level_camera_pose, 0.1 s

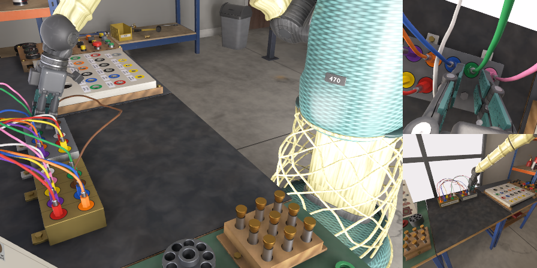R -415 444 823, -32 93 -19, -48 2 88, 29. Base. Camera 531, 0 51 86, 100 0 0
R396611456468593481452502588029 B500500500

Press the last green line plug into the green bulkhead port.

R396611456468593481452501588028
